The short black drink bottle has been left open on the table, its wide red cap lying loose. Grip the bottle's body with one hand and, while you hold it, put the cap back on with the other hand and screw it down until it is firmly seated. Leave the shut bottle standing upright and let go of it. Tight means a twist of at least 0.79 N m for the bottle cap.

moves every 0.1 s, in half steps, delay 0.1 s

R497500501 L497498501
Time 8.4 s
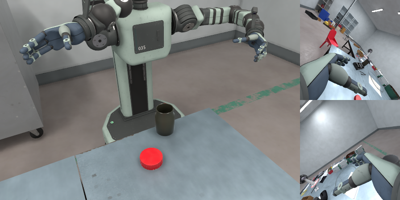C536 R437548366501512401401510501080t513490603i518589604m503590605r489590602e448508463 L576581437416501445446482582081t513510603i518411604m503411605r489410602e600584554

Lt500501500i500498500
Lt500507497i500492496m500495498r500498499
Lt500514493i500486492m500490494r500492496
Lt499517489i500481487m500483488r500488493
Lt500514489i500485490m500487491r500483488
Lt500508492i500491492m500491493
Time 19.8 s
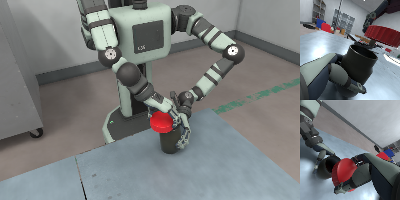C536 R502625397501600508598501479077t512493604i518583605m503583605r490579602e448524431 L508654402425535443440500580076t512507604i517419605m503419605r489419602e579604474

R532520526501484498500
R519516516501490498500
R509510509
R501504503
R499502502t501513502i499492501
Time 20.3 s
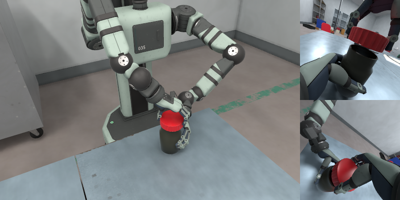C536 R509629402502599510599500489077t512493604i518583605m503583605r490579602e453528429 L508654402425535443440500580076t513507604i517419605m503419605r489419602e579604474

hold
hold
hold
R495504502504500500500
R490508502508500502500
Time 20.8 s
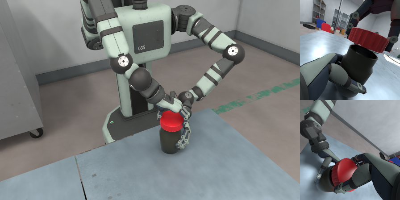C536 R508629402502599510599499489076t513494604i518582605m503583605r490579602e453528429 L508654402425535443440500580076t512507604i517419605m503419605r489419602e579604474

R490510502508500502500
R496508503504500500500
R499506506503500499500
R500504509
R500502509
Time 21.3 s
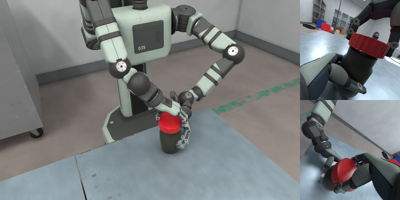C536 R507632403501599516599500489076t513494604i518582605m503583605r490579602e452530426 L508654402425535443440500580076t512507604i517419605m503419605r489419602e579604474

R500502509496500500500
R500504509490500502500t499512502m501496500
R499506506486500502500
R500508504479500501500
R498510504478500500500 Lt499485503i501509501r500504501
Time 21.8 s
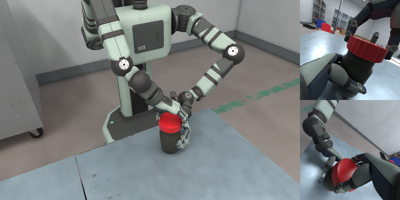C536 R507633404501600508599500489076t512494604i518582605m504583605r489579602e454529428 L508654402425535443440500580076t512507604i517419605m503419605r489419602e579604474

hold
R499502502496500500500
Lt500484503i500509501r500503500
hold
R499498502500494500500t500515503i499491502r501496501 Lt500481503i499510501m500505500
R499500502500472500500t500522503i499487502m500494500r501495501 Lt500475503i499514501m500508500r500505500
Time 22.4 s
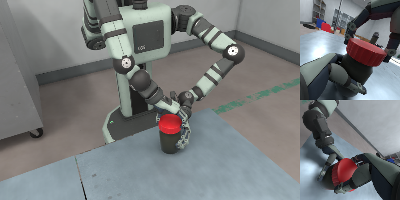C536 R507635404501600499599499489076t512494604i518582605m504583605r490579602e457528430 L508654402425535444440500580076t512508604i518419605m503419605r490418602e579604474

R499502502500448500500t501523503 Lt500475503i500515501
R497502501499438502500t501527503i499483501m500490500r501496500 Lr500506501
R496504503499438502500
R498508504499452502500
R499510502500470500500
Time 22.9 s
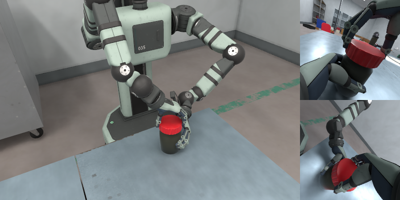C536 R507635404500600499595500531076t513493604i518582605m503582605r490579602e457533426 L508654402425535443440500580074t513506604i518419605m503419605r489419602e579604474

R499506502500504500500
R499504502501540498500
R502504501501572498500
R502502501501594498500
R502502501499604497500
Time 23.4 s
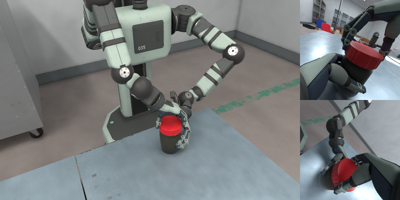C536 R507637404501600499598499517076t512493604i518581605m503582605r490579602e456533426 L508654402425535444440500580074t512506604i518419605m503419605r489419602e579604474

R501502498499606497500
R501502498499604497500e553478555
R499502497499602497500e547488545
R497502496499600497500e536502522
R497500496499598497500e539516510
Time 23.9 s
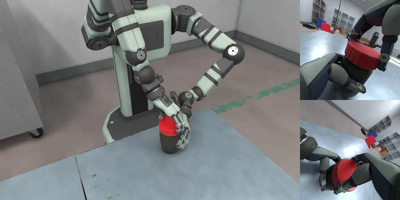C536 R508637404501600499573499432076t512493604i518581605m503582605r490579602e465526438 L508654402425534444440500580074t512506604i518419605m503419605r489419602e579604474

R496500498499602497500e556526514
R496500498499604497500e556538505
R495500497499606497500e550546493
R493500497499606497500
R494500499498604499500e545556486 Li499516501m500508500r500505500
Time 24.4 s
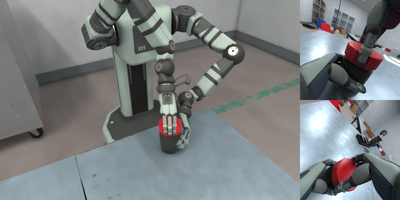C536 R508637403502600499491499400076t513493604i518582605m504582605r490579602e476532439 L508654402425535444440500580074t512506604i518419605m503419606r489419602e579604474

R493500501500602500500
R493500501501584498500
R494500504498558499500
R494500504498532499500
hold
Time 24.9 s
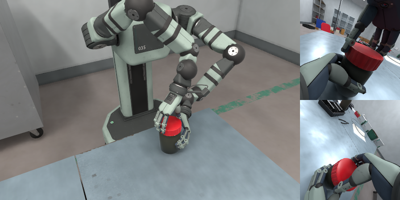C536 R507637402502600498424500436076t514493604i518582605m504582605r490579602e485544437 L508654402425534444440500580074t512507604i518420605m503419606r490419602e579604474

hold
hold
R497502501t499517503i499491501m500494500r500497500 Lt502471503i499517501m500509500r500506501
R500502500t500503501i500498500m500499500r500499500 Lt502466502i499520501m500511500r500507501
Rt500499500i500501500m500501500r500501500 Lt502465502
Li499521500r500506500
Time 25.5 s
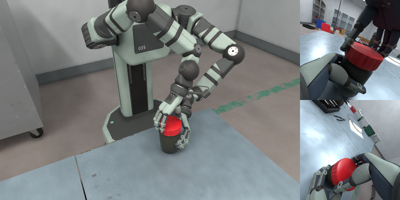C536 R507637402502600498420500440078t514492604i519582605m504583605r490579602e485545437 L508654402425535444440501580074t512506604i518420605m504419606r490419602e579604474

Rt500500499m500501500r500501500
R499500502500498500500i499500500m500501500r500502500
R499500502500488500500t499497497i499503500m500504500r500504500
R500500500499474502500t499492496i499509497m500509498r500508500
R500498500499444502500t499493497i499510496m500509498r500512498
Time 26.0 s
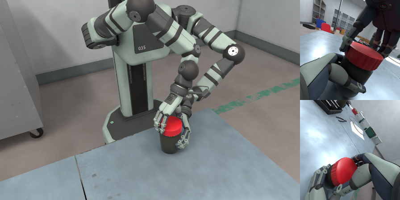C536 R507638402501600498424500435080t514489602i518588605m504587605r490583602e485544437 L508654402425534443440500580073t513506605i517420605m503420606r489419602e579604474

R500498500499414502500t499496499e459464489
R500498500497400501500t499500500i500502499r500506498
R500498500497396501500t499501501i500499500e437466474
R499498502499398502500
R499498502499398502500
